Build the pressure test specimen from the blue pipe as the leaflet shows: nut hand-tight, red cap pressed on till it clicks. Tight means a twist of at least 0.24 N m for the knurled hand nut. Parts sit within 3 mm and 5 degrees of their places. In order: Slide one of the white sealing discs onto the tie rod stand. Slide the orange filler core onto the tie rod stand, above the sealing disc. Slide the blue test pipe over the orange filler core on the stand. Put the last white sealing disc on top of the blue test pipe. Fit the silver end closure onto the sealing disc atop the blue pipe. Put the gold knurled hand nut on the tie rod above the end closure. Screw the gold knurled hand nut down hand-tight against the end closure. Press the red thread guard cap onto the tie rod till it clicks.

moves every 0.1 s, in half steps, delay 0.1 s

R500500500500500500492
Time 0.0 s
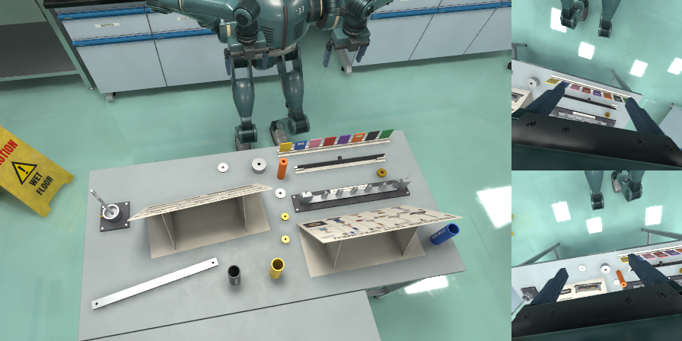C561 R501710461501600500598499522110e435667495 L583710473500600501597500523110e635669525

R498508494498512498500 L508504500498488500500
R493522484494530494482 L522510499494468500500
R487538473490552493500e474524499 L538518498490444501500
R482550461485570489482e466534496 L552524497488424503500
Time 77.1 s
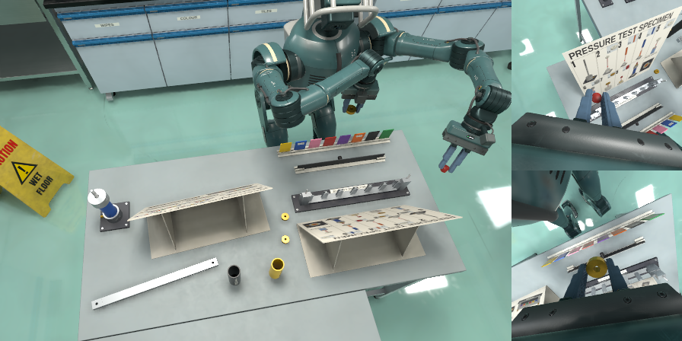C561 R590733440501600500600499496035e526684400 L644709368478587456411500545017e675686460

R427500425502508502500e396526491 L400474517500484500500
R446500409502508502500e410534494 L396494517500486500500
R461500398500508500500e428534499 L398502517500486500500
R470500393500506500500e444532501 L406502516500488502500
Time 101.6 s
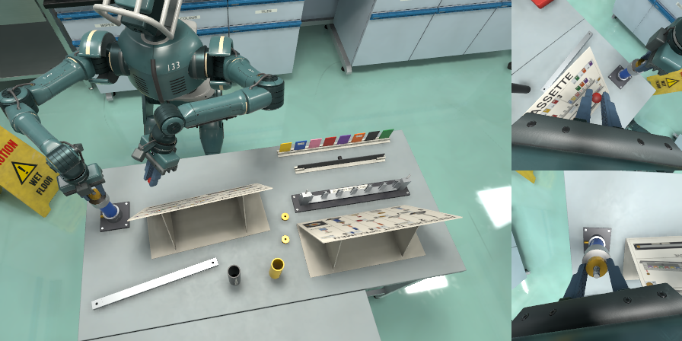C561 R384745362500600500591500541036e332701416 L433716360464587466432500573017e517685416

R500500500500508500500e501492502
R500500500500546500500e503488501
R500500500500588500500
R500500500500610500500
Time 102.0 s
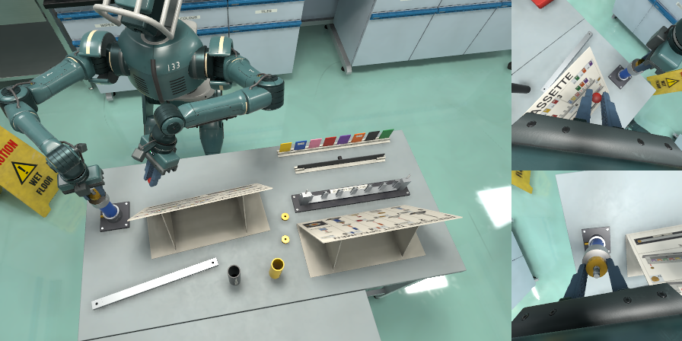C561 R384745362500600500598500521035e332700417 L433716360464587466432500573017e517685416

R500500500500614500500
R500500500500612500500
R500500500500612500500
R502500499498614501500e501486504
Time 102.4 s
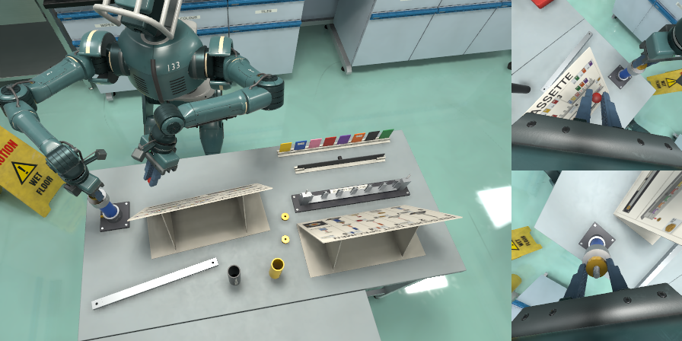C561 R383745362500600500582500443035e332699417 L433716360464587466432500573017e516685416

R502500499498614501500
R502500499498614501500
R502500499500614500500
R502500499498614501500
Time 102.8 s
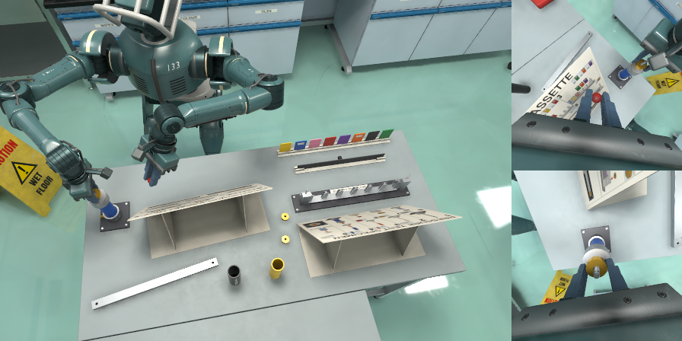C561 R383745363500600501515501401035e332697417 L433716360464587466432500573017e516685416

R501500497498616501500e503486503
R501500497498614501500
R501500497498614501500
R501500497498614501500
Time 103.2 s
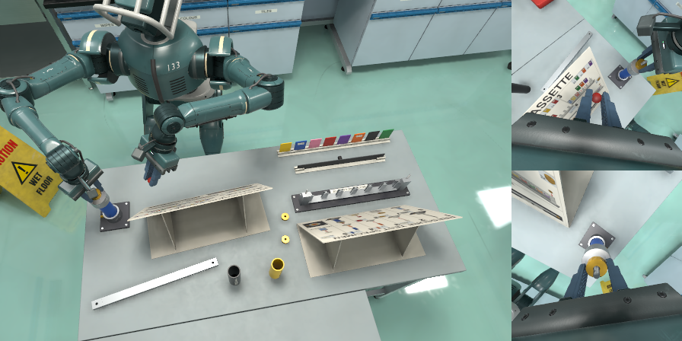C561 R383745363500600501437501422035e333694418 L433716360464587466432500573017e516685416

R501500497498614501500e504482505
R501500497498614501500
R501500496498614501500
R501500496499614503500
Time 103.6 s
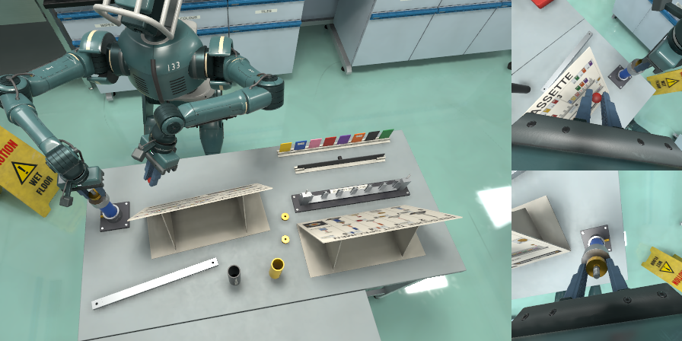C561 R384745363501600501400501493035e333692419 L433716360464587466432500573017e516685416

R501500496499614503500
R499500496499614503500
R499500496499614503500e508478506
R499500496499616503500
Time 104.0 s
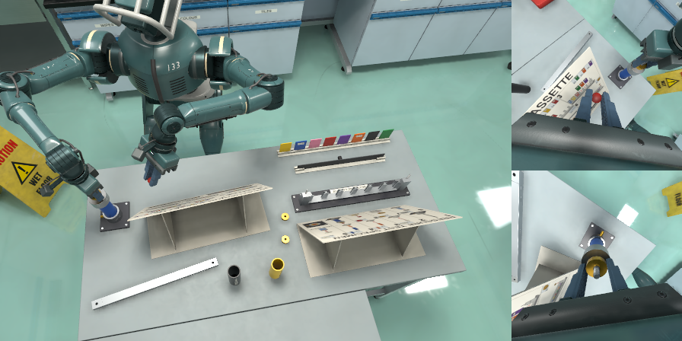C561 R384745363501600501427500568035e334689419 L433716360464587466432500573017e516685416

R499500496499616503500
R499500498499614503500
R499500498501614502500
R499502498501614502500
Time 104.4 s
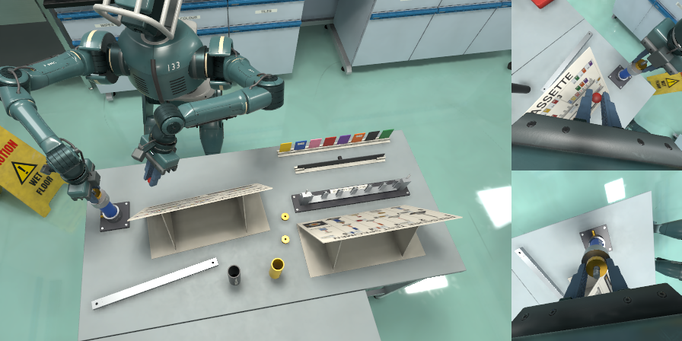C561 R384745362500600500501500600035e335685420 L433716360464587466432500573017e516685416

R497502499500606500500e513478506
R497502499500568500500
hold
hold
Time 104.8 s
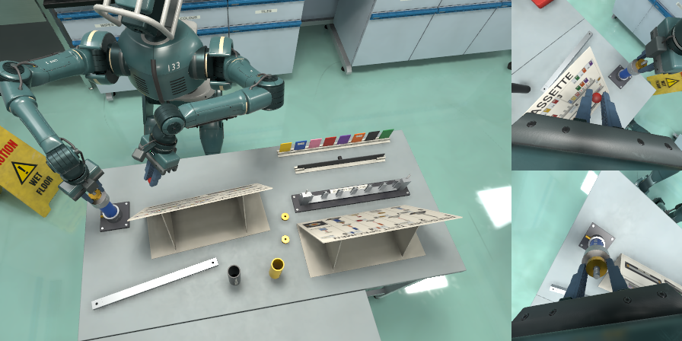C561 R384745362500600500558500582035e338682422 L433716360464587466432500573017e516685416

hold
R498500501501500502510
R498500501501500502508
hold
hold
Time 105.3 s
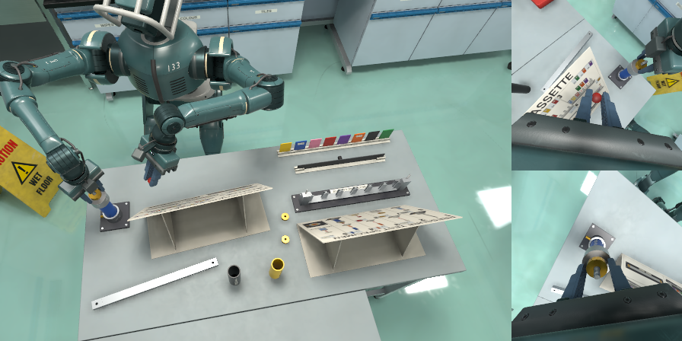C561 R383745362500600500558500581043e338681422 L433716360464587466432500573017e516685416

R502500499500492500500
R502500499500454500500
R500500500500414500500
R498500501500390500500
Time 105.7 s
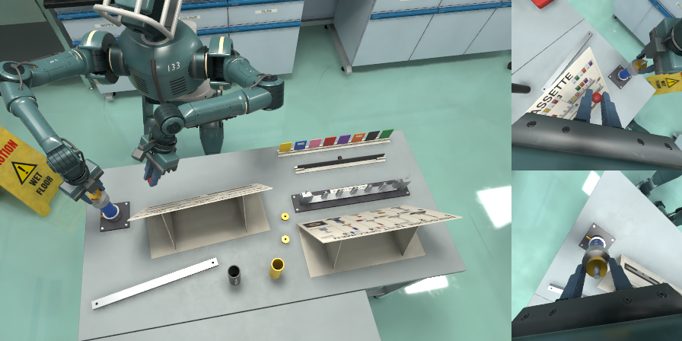C561 R384745362500600500547500588043e338682421 L433716360464587466432500573017e516685416

R500502500502388499500
R500500500502386499500
R500500500500386500500
R500500500500386500500
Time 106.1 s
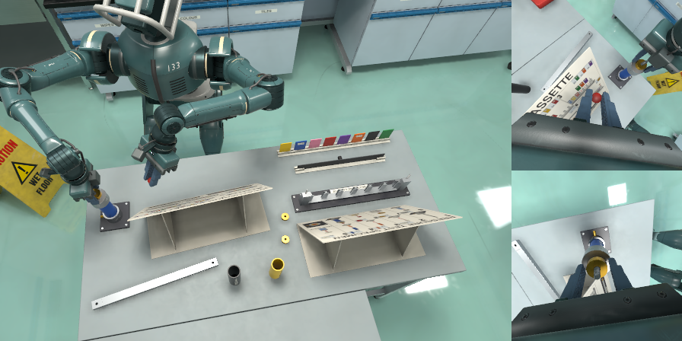C561 R384746362500600501470499595043e336686420 L433716360464587466432500573017e516685416

R502500499500386500500
R499500498500386500500e495510497
R500500500502386499500
R500500500502388499500
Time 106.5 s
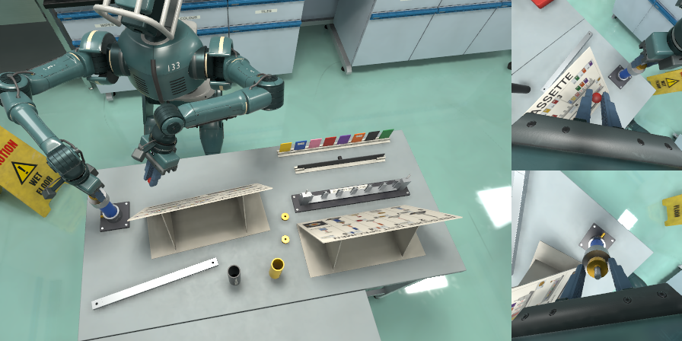C561 R384746362500600500409500542043e334690419 L433716360464587466432500573017e516685416

R500500500500386500500
R498500501500386500500
R500500500500386500500
R500500500500388500500e499510496
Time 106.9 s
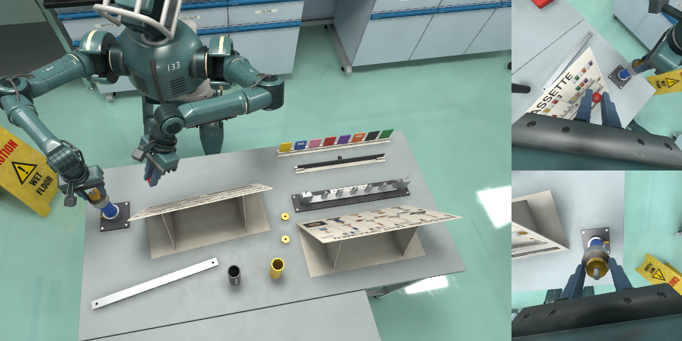C561 R383745362500600500408500462043e333693418 L433716360464587466432500573017e516685416

R500500500502388499500
R500500500502386499500
R500502500500386500500
R500500500500386500500e499506498
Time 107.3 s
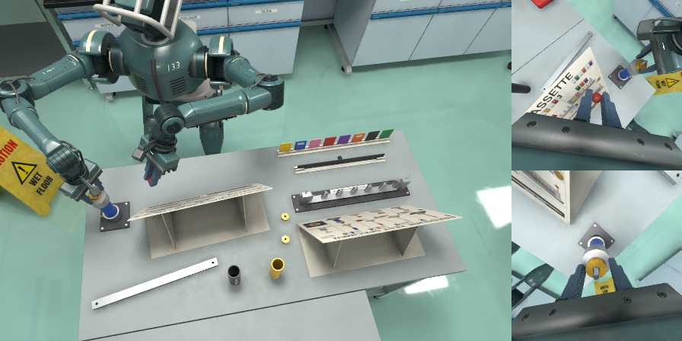C561 R383746362500600501464500407043e333696418 L433716360464587466432500573017e516685416

R500500500500386500500
R502500499500386500500
R500500500500384500500
R500498500502386499500
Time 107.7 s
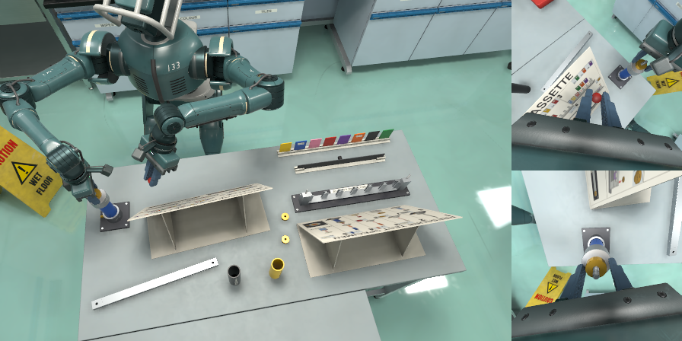C561 R384746362500600500544500410043e332698417 L433716360464587466432500573017e516685416

R500500500503386501500
R500500500500386500500e501502497
R500500500500386500500
R500500500500386500500
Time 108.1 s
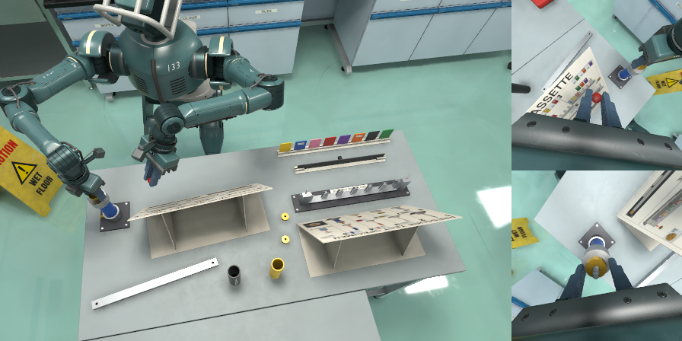C561 R384746362500600500596500472043e332699417 L433716360464587466432500573017e516685416

R500502500500394500500
R500500500500432500500
hold
hold
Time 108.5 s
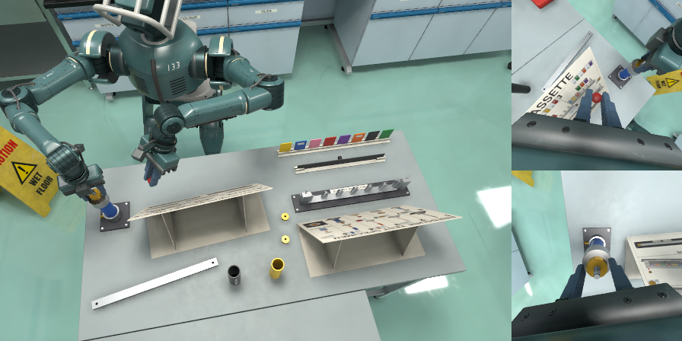C561 R383746362500600500592500540043e332701416 L433716360464587466432500573017e516685416

R500500500500500500460
R500500500500500500460
R500500500500500500463
hold
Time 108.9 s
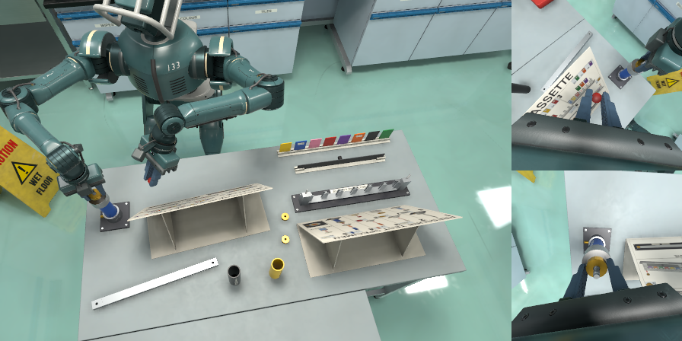C561 R384746362500600500591500542036e332701416 L433716360464587466432500573017e517685416

R500500500500508500500
R500500500500546500500
R500500500500588500500
R500500500500610500500e501486504
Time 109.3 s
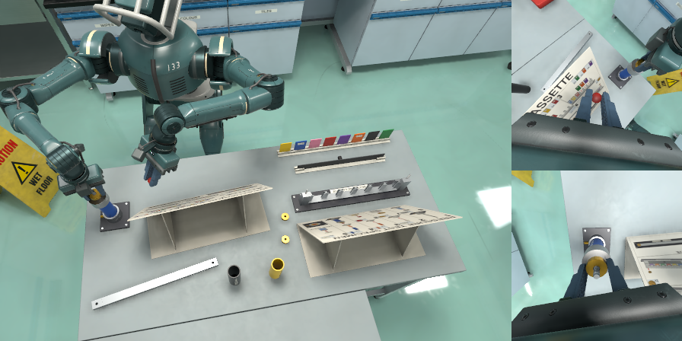C561 R384746362500600500595500530035e332701416 L433716360464587466432500573017e517685416

R500500500500612500500
R500500500500614500500
R500500500500616500500
R502500499500614500500
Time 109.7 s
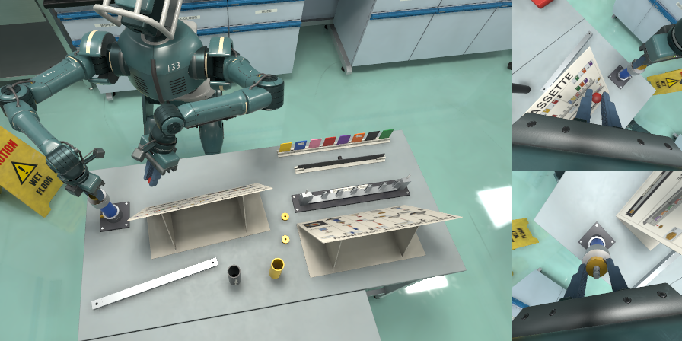C561 R383746362500600500587500452035e332699417 L433716360464587466432500573017e516685416

R502500499498614501500
R502500499498612501500
R502500499500616500500e503484503
R502500499500616500500
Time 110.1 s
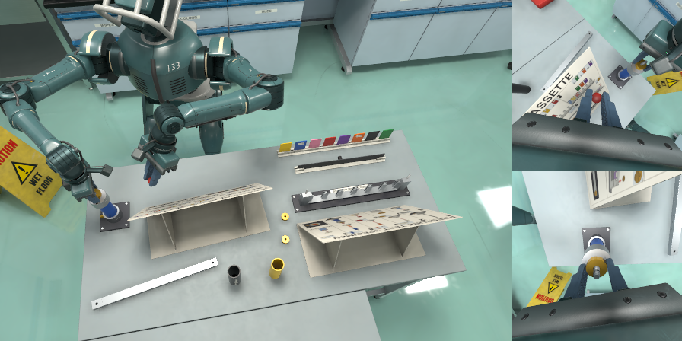C561 R383746363500600500525500403035e332697417 L433716360464587466432500573017e516685416

R501500497498614501500
R501500497498614501500
R501500497498614501500
R501500497498616501500
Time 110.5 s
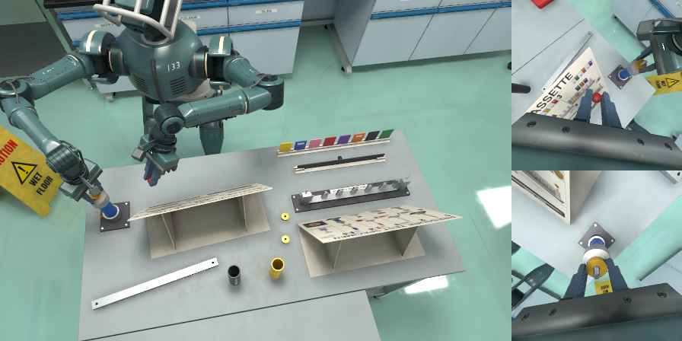C561 R383746363500600501446501416035e333695418 L433716360464587466432500573017e516685416

R501500497498614501500e505482503
R501500497498614501500
R501500496499616503500
R501500496499614503500
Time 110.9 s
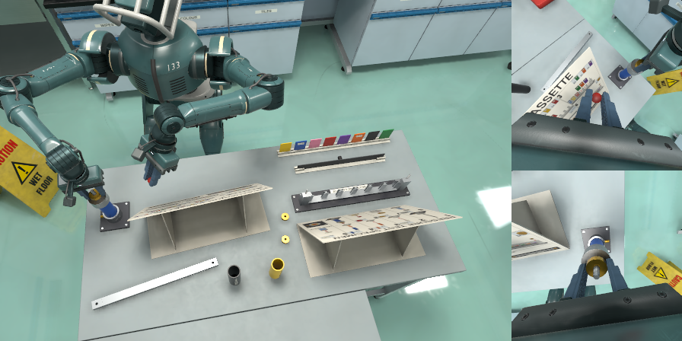C561 R383746363501600501401501484035e333692419 L433716360464587466432500573017e517684416

R501500496499614503500
R499500496499616503500e508480506
R499502496499616503500
R499502496499614503500
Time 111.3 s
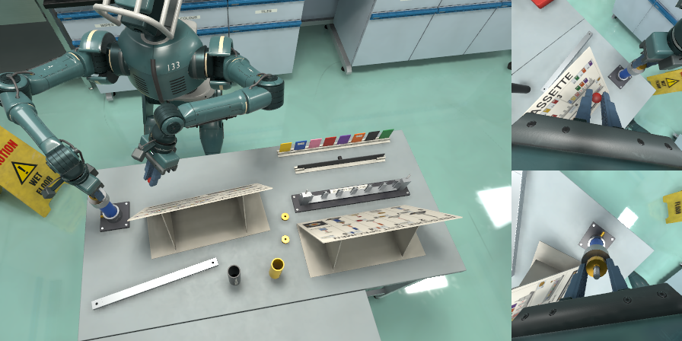C561 R384746363501600501421500562035e334689419 L433716360464587466432500573017e516685416

R499502498499614503500
R499502498501614502500
R499502498501614502500
R499502498501616502500e513476506
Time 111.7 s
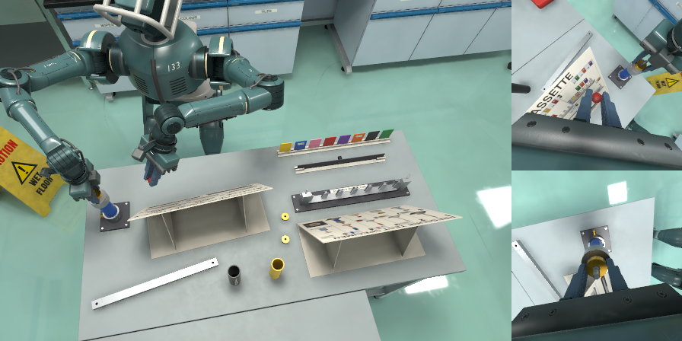C561 R384746363500600500491500600035e335686420 L433716360464587466432500573017e516685416

R497502499501608502500
R497502499501570502500
hold
hold
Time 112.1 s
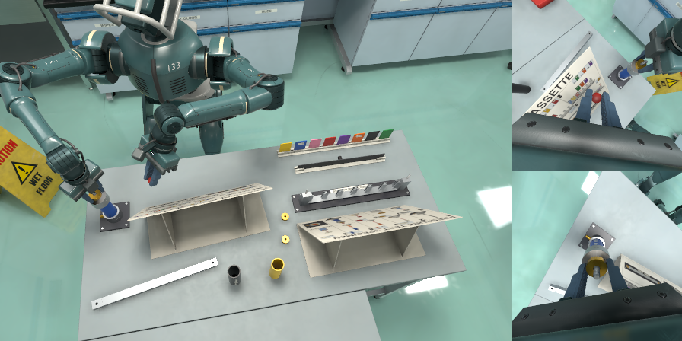C561 R384746362500600500558500582035e337682421 L433716360464587466432500573017e516685416

R500502500500500500500
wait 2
R498502501500500500510
R498502501500500500508
R500500500
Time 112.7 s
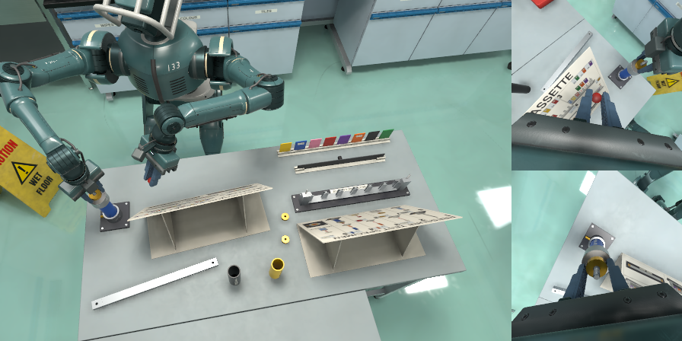C561 R384746362500600500560500580041e337682421 L433716360464587466432500573017e516685416

hold
R502498499500492500500
R500500500500454500500
R500500500500412500500
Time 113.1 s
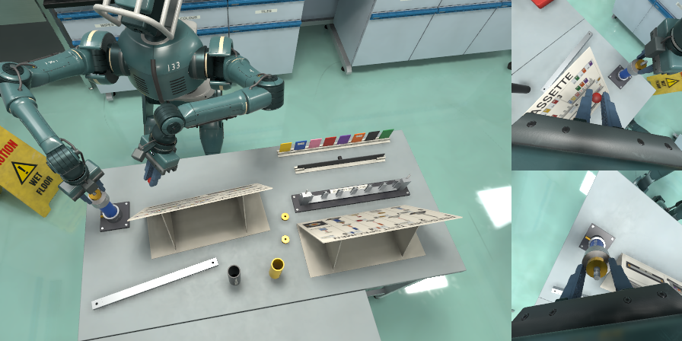C561 R384746362500600500558500581043e337682421 L433716360464587466432500573017e516685416

R500500500500390500500
R500500500500386500500
R500500500500388500500
R500500500500386500500
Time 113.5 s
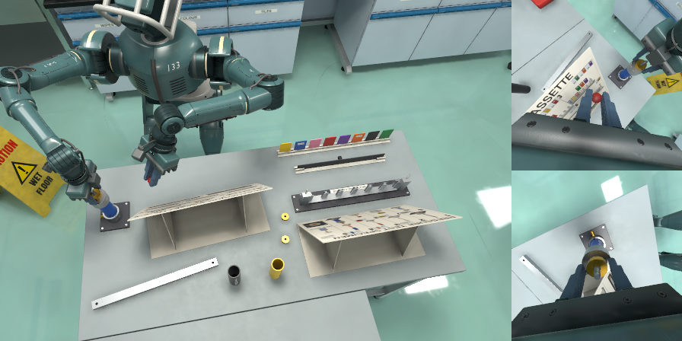C561 R384746362500600500491500600043e335686420 L433716360464587466432500573017e516685416

R500500500500384500500
R500500500500386500500e497510497
R500500500502386499500
R500500500500388500500
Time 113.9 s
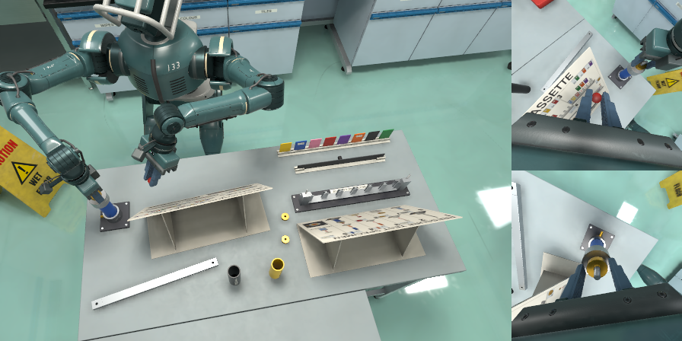C561 R384746362500600500421500561043e334689419 L433716360464587466432500573017e516685416

R499500498500386500500
R500500500500386500500
R500500500500388500500
R500500500500386500500e497506499
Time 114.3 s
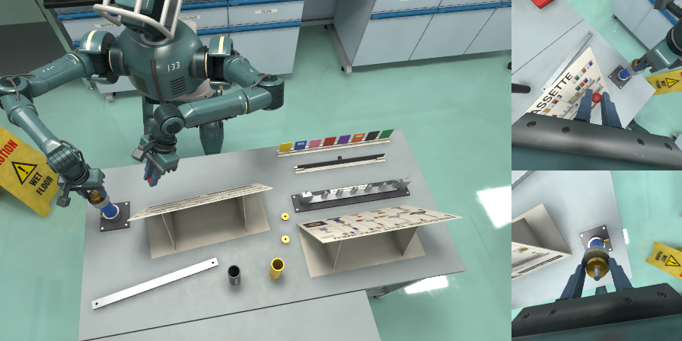C561 R384746362500600500401500483043e333693418 L433716360464587466432500573017e516685416

R500500500500386500500
R500500500500388500500
R500502500503386501500
R500500500501384502500
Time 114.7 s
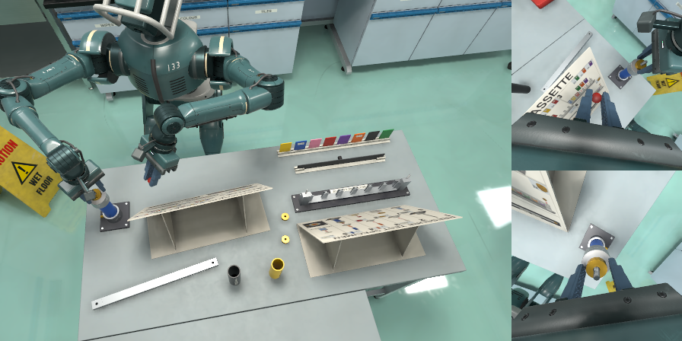C561 R384746362500600500444500417043e333695418 L433716360464587466432500573017e516685416

R502498499500384500500
R500500500500388500500
R500502500502388499500e499508498
R500500500502386499500
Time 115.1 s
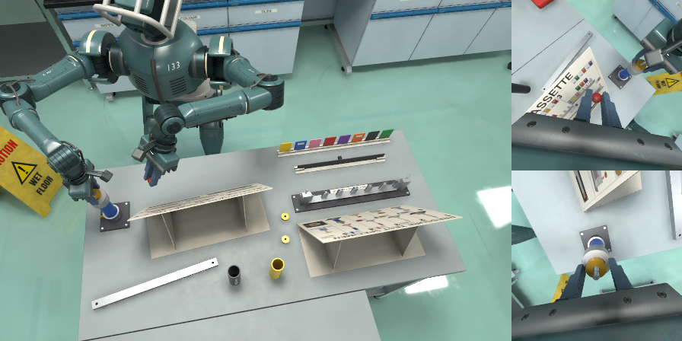C561 R384746362500600500524500403043e332698417 L433716360464587466432500573017e517685416

R500500500500388500500
R500500500500386500500
R500500500500386500500
R500500500501384502500e500502500
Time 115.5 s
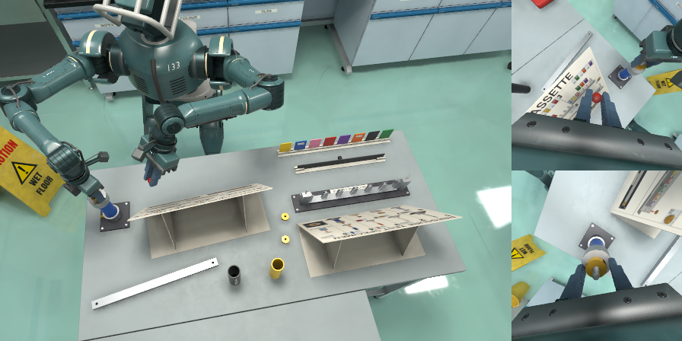C561 R384746362500600500587500451043e332699417 L433716360464587466432500573017e516685416

R498500501501386502500
R500500500502394499500
R500500500502432499500
R500500500500474500500
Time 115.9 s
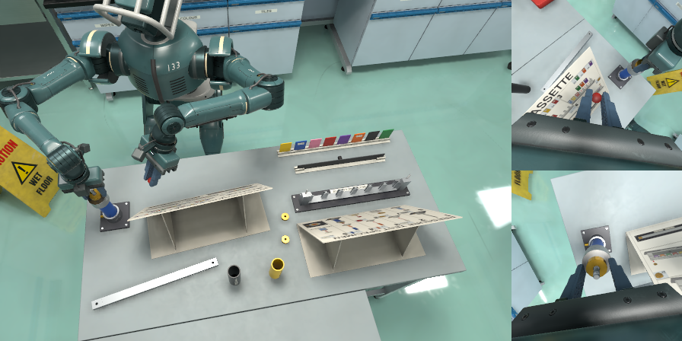C561 R384746362500600500596500530043e332701416 L433716360464587466432500573017e516685416

hold
R500500500500500500460
R499500498500500500460
R500500500500500500460
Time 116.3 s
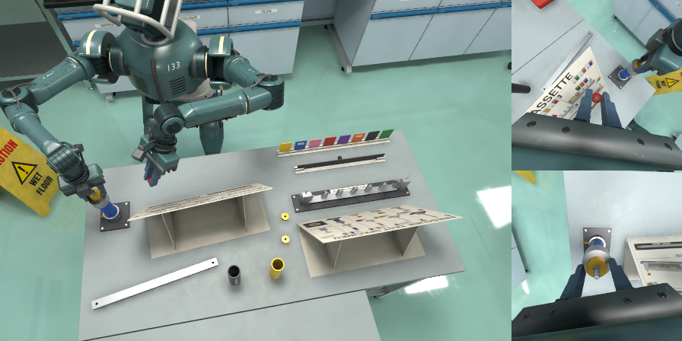C561 R384746362500600500591500540041e332701416 L433716360464587466432500573017e516685416

hold
R499500498500508500500
R499500498500544500500
R499500498498582501500
